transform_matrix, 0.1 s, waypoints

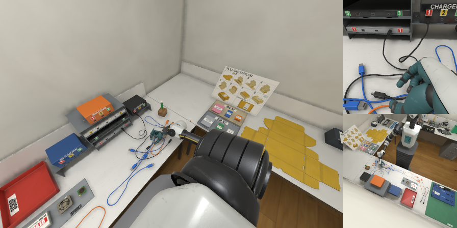R 381 -279 51, 9 62 -78, 99 -14 1, 14, tips 15 26 124, 16 68 125, 6 43 74, -10 40 66, -21 39 59. Base. Head -50 48. Camera 40 -65 748, 43 -51 -75, -77 -64 0
matrix: 0.101 0.991 0.090 0.381 0.770 -0.135 0.624 -0.279 0.630 0.006 -0.777 0.051; gripper: 0.014; thumb: 0.015 0.026 0.124; index: 0.016 0.068 0.125; middle: 0.006 0.043 0.074; ring: -0.010 0.040 0.066; little: -0.021 0.039 0.059
base: 0.000 0.000 0.000
head: -0.871 0.838

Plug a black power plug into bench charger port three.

matrix: 0.058 0.997 0.046 0.386 0.777 -0.074 0.625 -0.247 0.627 0.000 -0.779 0.029; thumb: 0.016 0.027 0.124; index: 0.015 0.067 0.125; little: -0.021 0.040 0.059
head: -0.868 0.839
